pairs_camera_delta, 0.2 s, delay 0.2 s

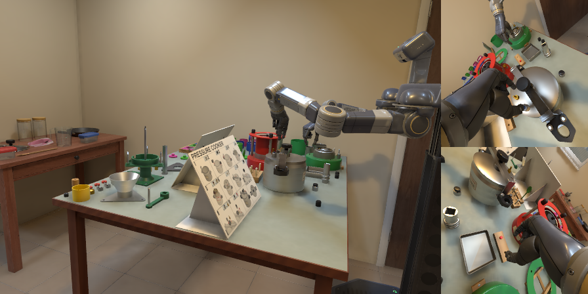R 512 -25 1714, -4 98 20, -94 3 -35, 25, tips 15 19 124, 15 76 125, 6 43 74, -10 40 66, -21 39 59. L 284 -49 1403, -5 98 21, -47 16 -87, 26, tips 15 -19 124, 15 -75 126, 7 -44 75, -10 -41 66, -21 -39 60. Base. Camera 493, 4 -98 -21

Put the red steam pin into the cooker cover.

R: position x=-53 y=+72 z=+6 rotation rx=+0.4 ry=-1.0 rz=+0.1 grip=-13 thumb thumb_x=+0 thumb_y=+7 thumb_z=+0 index index_x=+0 index_y=-7 index_z=+0 middle middle_x=+0 middle_y=+0 middle_z=+1 ring ring_x=+0 ring_y=+0 ring_z=+1 little little_x=+1 little_y=+0 little_z=+0 | L: position x=+64 y=-4 z=-1 rotation rx=+1.2 ry=-16.5 rz=-4.0 grip=+1 thumb thumb_x=+0 thumb_y=+0 thumb_z=+0 index index_x=+0 index_y=+0 index_z=+0 middle middle_x=+0 middle_y=+0 middle_z=+0 ring ring_x=+0 ring_y=+0 ring_z=+0 little little_x=+0 little_y=+0 little_z=+0 | base forward=+0 left=+0 turn_left=+0.0
